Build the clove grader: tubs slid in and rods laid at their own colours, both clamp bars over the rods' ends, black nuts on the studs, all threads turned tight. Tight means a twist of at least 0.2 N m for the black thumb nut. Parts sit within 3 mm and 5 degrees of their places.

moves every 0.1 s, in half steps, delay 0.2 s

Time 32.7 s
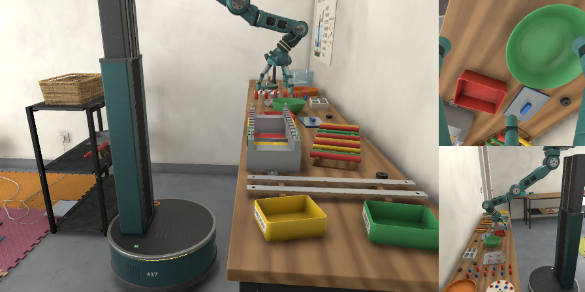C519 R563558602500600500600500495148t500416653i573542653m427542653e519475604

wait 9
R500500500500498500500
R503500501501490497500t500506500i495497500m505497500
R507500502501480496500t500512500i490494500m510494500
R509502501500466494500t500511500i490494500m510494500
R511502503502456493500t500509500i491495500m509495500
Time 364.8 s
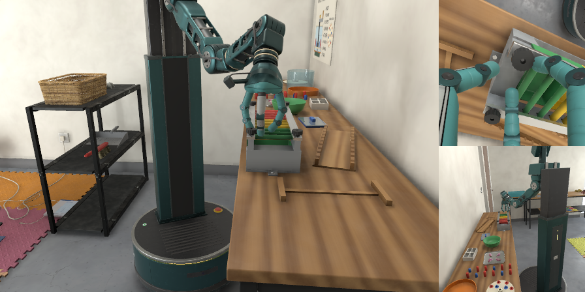C519 R526559454499600500520500598038t500474652i526515653m478513652e498527526

R452500520502490502500i501501501
R469502537502490500500t500506498
R477500510502490500500t500508498i502501501
R481500468502490500500t500511497
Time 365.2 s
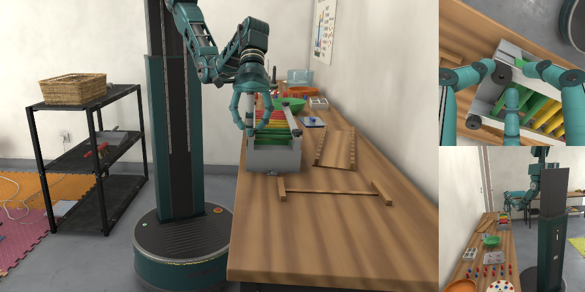C519 R516560459500600499512501599040t500467654i522513652m477513653e492533529

R501500448500490500500
R518502451500490500500t500501500
R508500453498490500500t500497501
R486500457500490500500m505497498
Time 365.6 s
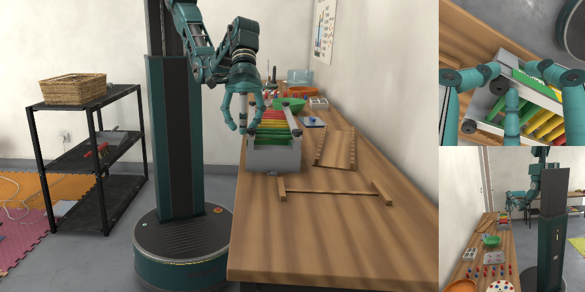C519 R516560454500600500505500600037t500477651i523513653m474515653e492529524

R504500476500490500500m508495498
R536500501498490500500m511493497
R542500530498490500500m511494497
R528500547500490500500m502499499
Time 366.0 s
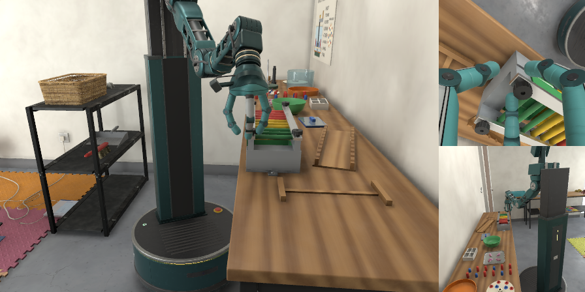C519 R519560447500600500496500600036t500474652i523513653m477513653e493525521

R533502537500490500500m498501500
R543500516500488500500i496498499m497502501
R523500514500488500500i494496498
R490502519500490498500i490494497
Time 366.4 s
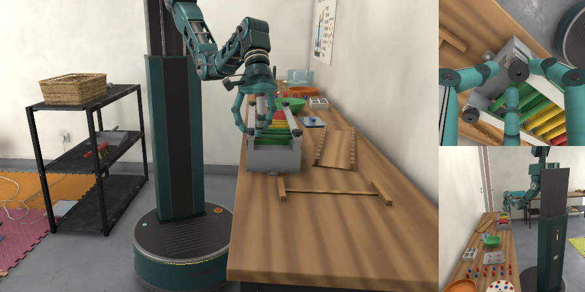C519 R526560454499600500488500599041t500474652i531518655m478513652e495528525

R466502503500494498500i489494496
R455500482i496497498
R468500481i501500500
R489500491i502501501
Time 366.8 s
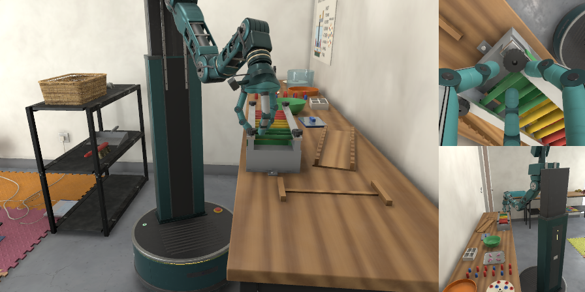C519 R521560454500600500483500599034t500474652i520512651m477513652e492530526

R500500498
hold
R502500502
R505500512
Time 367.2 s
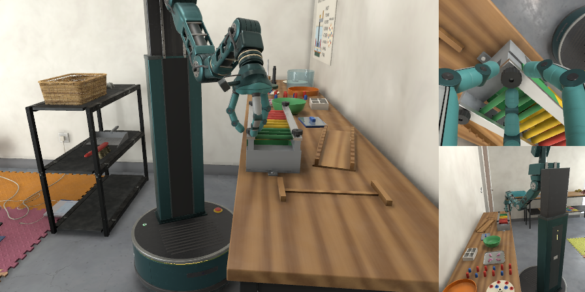C519 R519560453500600500483500599035t500474652i522513652m477513652e491530525

R506500523
R492500517
R473500508
R468502519t500504499
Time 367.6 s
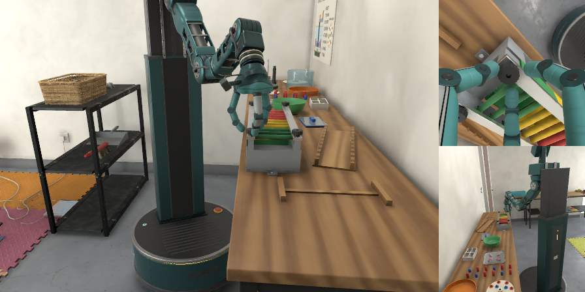C519 R520560456500600499483501599037t500471653i522513652m477513652e491532527

R473502532t500506498
R482502504t500508498
R491502463t500511497
R512500449t500507498
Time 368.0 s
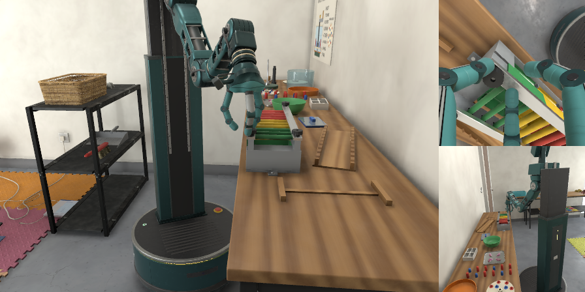C519 R514560459500600499484501599039t500468654i522513652m477513652e488534529

R530500458t500501500
R518498457t500497501
R492500455m506497498
R498500474m508495498
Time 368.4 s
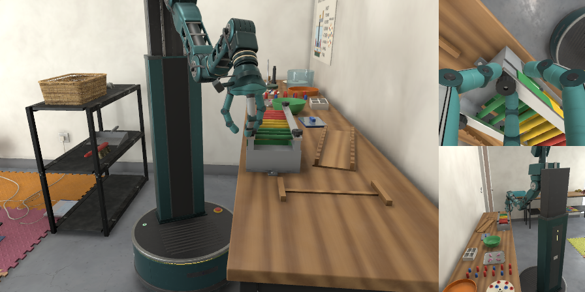C519 R518560450500600501483499598039t500476652i522513652m471517654e490527522

R518498502m512493497
R517500530m512493496
R506500547m507496497
R497502536m503499499
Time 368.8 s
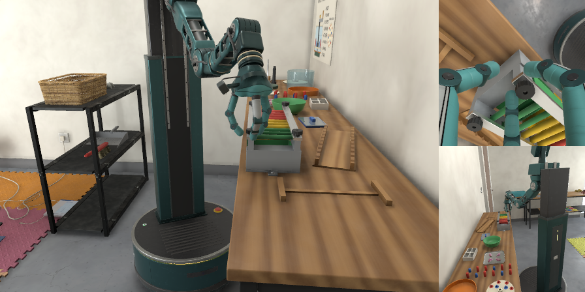C519 R519560448500600500483500599035t500474652i522513652m478513652e492527522

R497500516m501499500
R498500502m497501501
Rm496502501
hold
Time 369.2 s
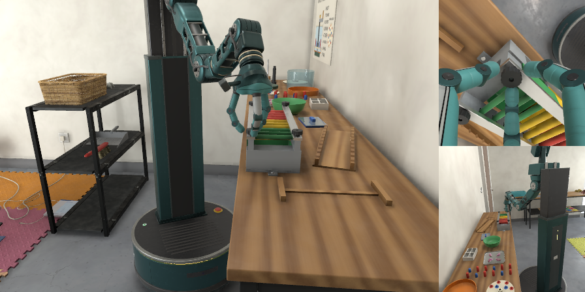C519 R519560453500600500483500599032t500474652i522513652m481511651e491530525

Rm498501501
R502498500
hold
hold
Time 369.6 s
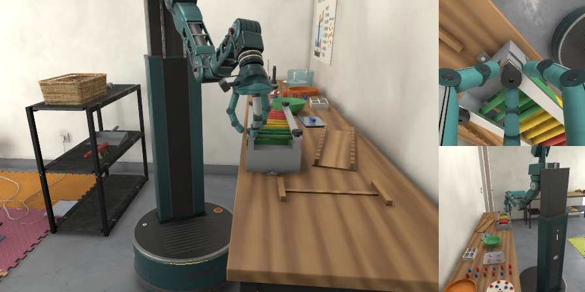C519 R519560453500600500483500599035t500474652i522513652m478513652e491530525

hold
Rt500505500i496498500m504498500
Rt500510500i492495500m509495500
Rt500505499i494496498m507496498
Rt500501500i499500500m501499500
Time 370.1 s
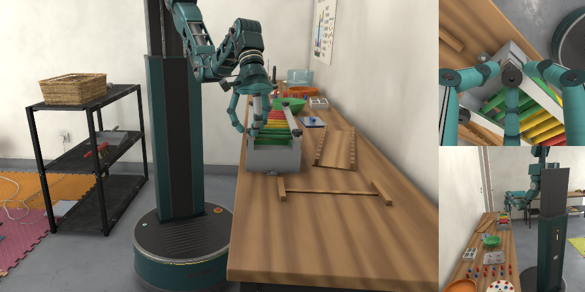C519 R519560453500600500483500599031t500477652i521512652m479512653e491530525

Rt500506497i494496497m507496497
Rt500516493i483490491m517490490
Rt500523488i473485483m527484482
Rt500523488i473484482m528484481
R500498500500516500500
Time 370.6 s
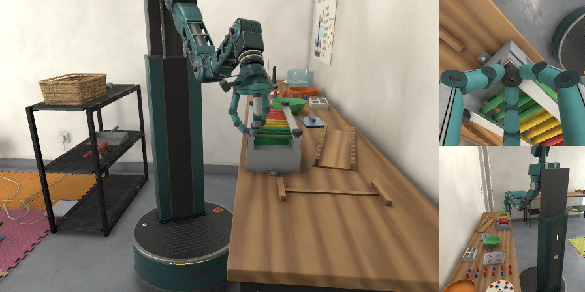C519 R519560453500600500483500599020t500482652i516509651m484509652e491530525

R500498500500550500500
R500498500500578500500
R500498500500588500500
R500498500500590502500
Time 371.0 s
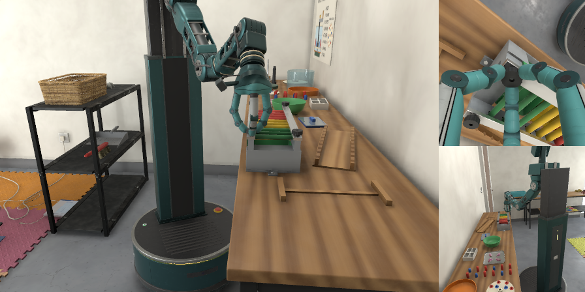C519 R519560453500600500516500599020t500482652i516509651m484509651e494528525

R500498500502590502500
R500498500500590500500
R500498502500590500500
R500498502500574500500
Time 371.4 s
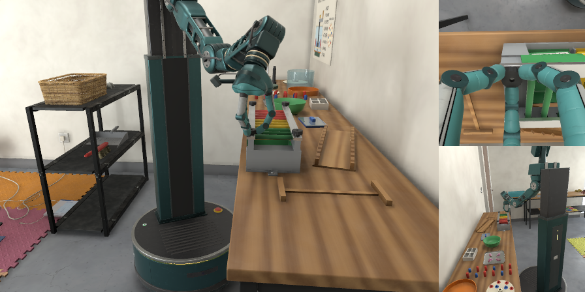C519 R519560453500600500573500568020t500482652i516509651m484509651e500519520

R500498500500540500500
hold
hold
Rt500518490i478487486m522487486
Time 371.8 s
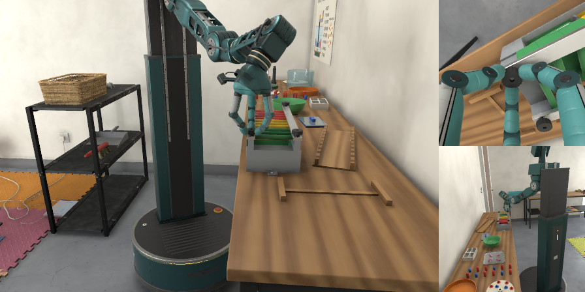C519 R519560453500600500591500541020t500482652i516509651m484509651e503512517

R500496502t500507497i491495496m509495496
Rt500499500i500500501m499500500
Rt500499500i501501500
R500498500t500499500m499501500
Rt500498499i502501499m499501499
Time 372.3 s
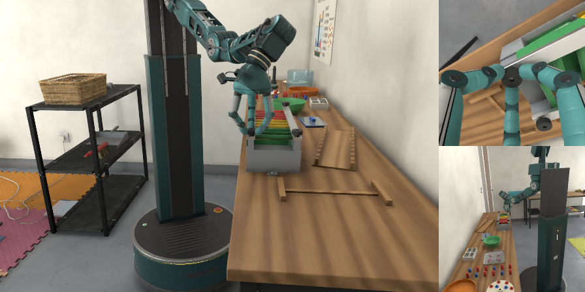C519 R519560453500600500591500541024t500480652i517510653m482510652e503512517

Rt500495499i504502499m496502499
Rt500494500i506503500m495503500
hold
hold
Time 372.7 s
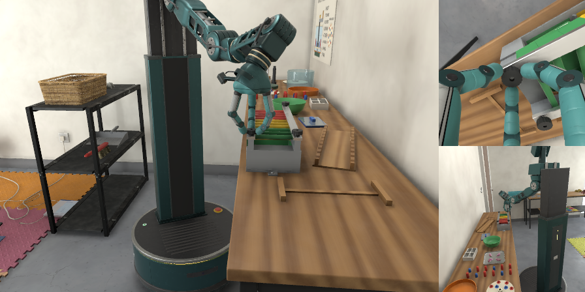C519 R519560453500600500591500541030t500476651i520511651m480512651e503512517

hold
hold
hold
R498502500500466500500
R498504500500432500500
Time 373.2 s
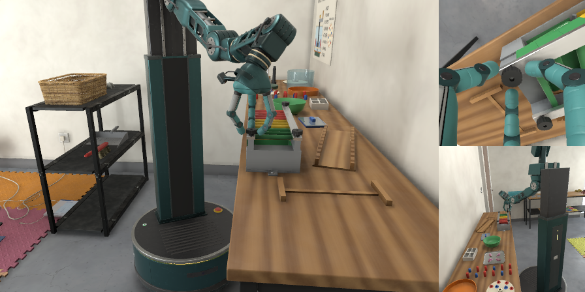C519 R520560453500600500590500543037t500473652i524514652m477513652e503512517

R498502502500420500500
R500500502500418500500
R500500500500418500500
R498500500498418500500
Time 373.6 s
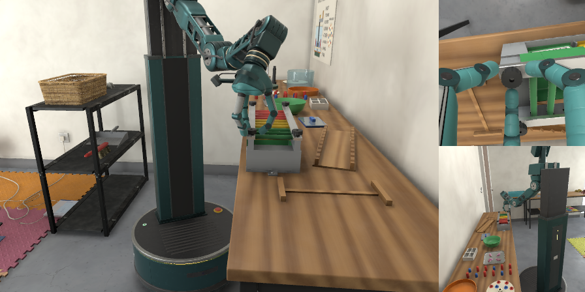C519 R519560453500600501557500582037t500473652i524514652m477513652e499523522

R498500500498420500500
R498500500500424500500
R498500500500452500500
R500500500
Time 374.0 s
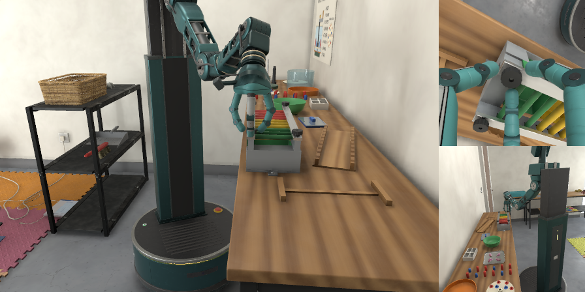C519 R519560453499600500496500600037t500473652i524514652m477513652e493529525

R500502500500498500500
R500500500
hold
Rt500502500i499499500m502499500
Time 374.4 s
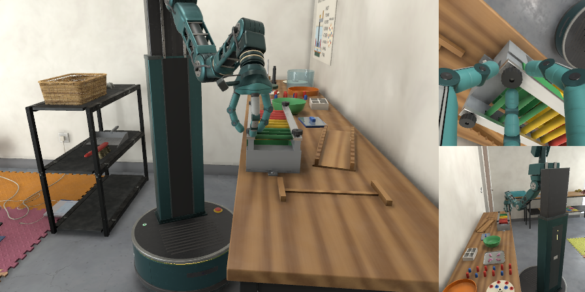C519 R519560453500600500493500600037t500473652i524514652m477513652e492529525

Rt500507500i494496500m506496500
Rt500511500i491495500m510494500
Rt500505500i496497500m504498500
Rt500505498i493496497m507496497
Rt500513493i484491490m518490489
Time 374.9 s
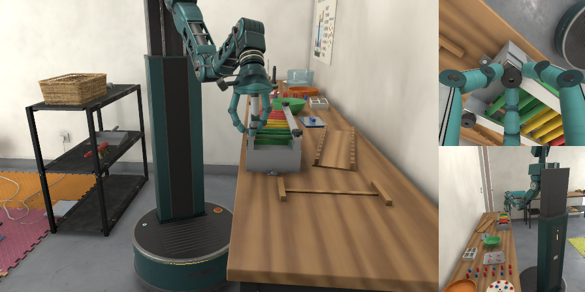C519 R519560453500600500493500600024t500480653i518510652m482510653e492529525

R500500500500506500500t500515492i482490489m520488488
R500500500500536500500
R500498502502570498500i484491491m518489489
R500498502500588500500i483490490m520488488
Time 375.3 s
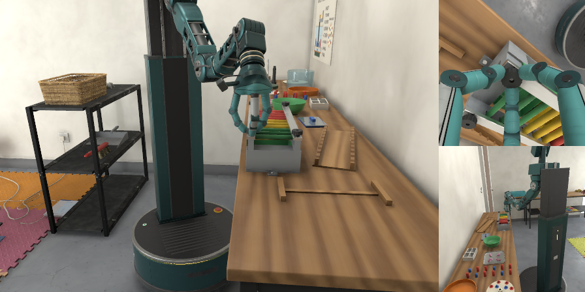C519 R519560453500600500504500600020t500482651i516509651m483510651e493529525

R500500500500590500500t500518491i481489488m522487486
R500498498500590500500t500520489i479488486m525485483
R500498500500590502500t500521488i478487485m525485482
R500500500500592502500m525485482
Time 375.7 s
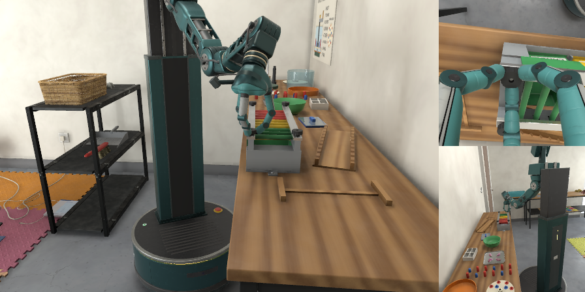C519 R519560453501600500563499577020t500481651i515509650m484509651e499522522

R498498498500586500500i478487486m526484482
R498498500500554500500
hold
R498498502500506500500
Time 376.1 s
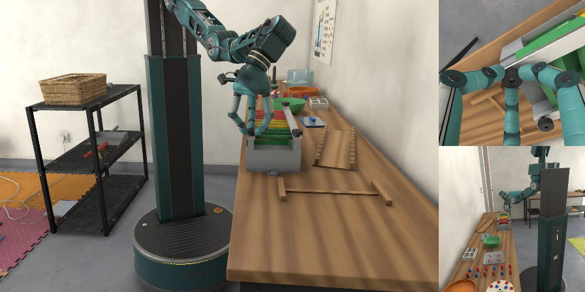C519 R519560453500600500595500533020t500482651i516509651m484509651e503510516

hold
hold
Rt500515492i482489489m520488488
R500496500t500505498i494496497m507496497
Rt500499500i501500500m499500500
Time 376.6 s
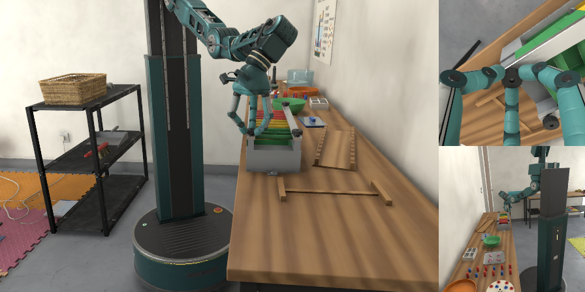C519 R519560453500600500595500531020t500482651i516509651m484509651e503510516

Rt500499500
Rt500499500i501501500m499501500
Rt500498500i501501500m499501500
Rt500497499i502501499m498501499
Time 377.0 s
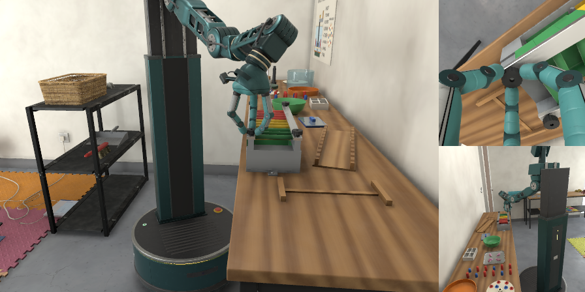C519 R519560453500600500595500530025t500480651i518510651m481511652e503509515

Ri502501499
Rt500499500
Rt500498501i502501501m498501501
R500498502500498500500t500494501i505503501m495503501
R500480502500494500500t500489501i510506502m490506501
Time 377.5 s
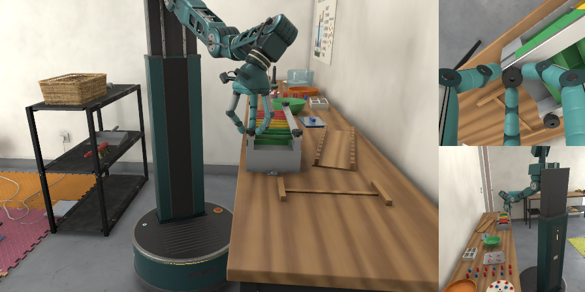C519 R519560453500600500595500530030t500477651i520512651m479512651e503509515

R498462504500486500500t500490501
R493452515500470500500t500493501i507504501
R487450531500454500500
R482454543500446500500
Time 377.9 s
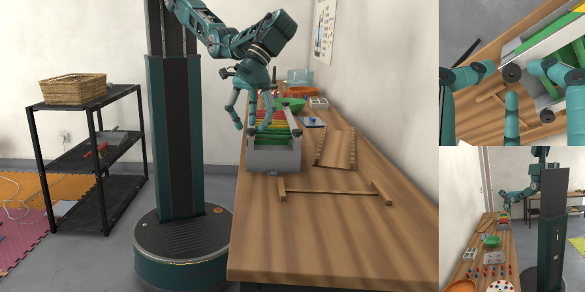C519 R519554454500600500593500538050t500466652i529517652m471517652e503513517

R482458547500442500500
R482462545500442500500
R482464543502446502500
R485472533502458502500
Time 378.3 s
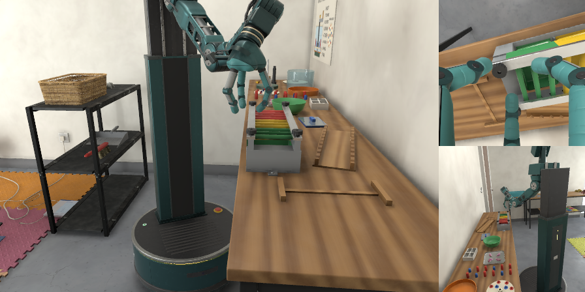C519 R515544464501600499567500574054t500464653i531518652m469518652e499524524

R490480523500470500500
R495490512500484500500
hold
R500500500
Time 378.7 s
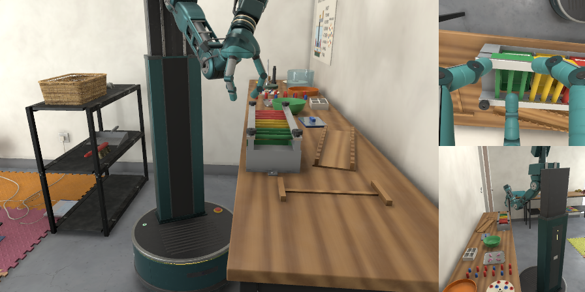C519 R513539469500600499548501588054t500464653i531518652m469518652e497528526

hold
hold
hold
hold
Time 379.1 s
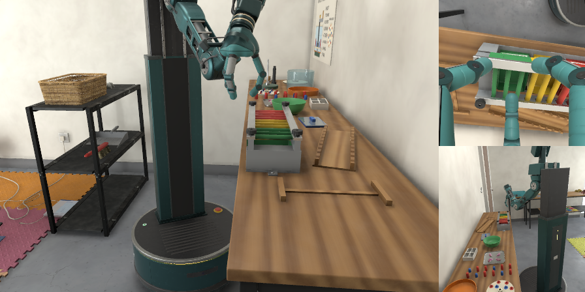C519 R512539469500600500547500588054t500464653i531518652m469518652e497528526

hold
hold
hold
hold
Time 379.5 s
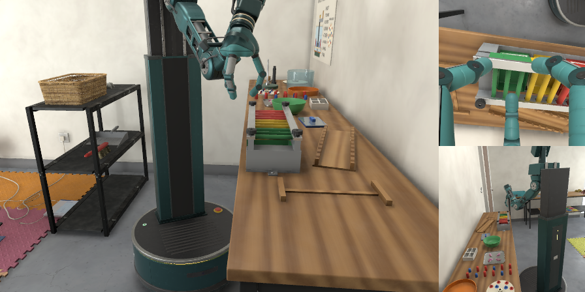C519 R512539469500600500547500588054t500464653i531518652m469518652e497527526

done
